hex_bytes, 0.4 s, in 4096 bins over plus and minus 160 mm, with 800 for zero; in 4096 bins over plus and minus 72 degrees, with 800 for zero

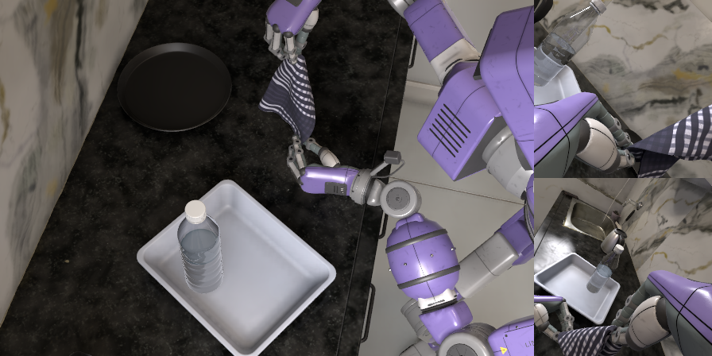R 59 945 849, -1 100 -3, -68 -3 -73, 0, tips 16 38 125, 22 53 126, 4 51 125, -12 47 122. L 79 1129 792, -42 13 90, 90 0 43, 0, tips 15 -38 125, 22 -50 126, 4 -49 126, -12 -47 122. Camera 1259, 1 85 53, 100 -2 0

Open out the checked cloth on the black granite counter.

66F91A78B7E4904834FFF8008008008008008008008008008008008009FB6D86638127637E4FFF800800800800800800800800800800800800
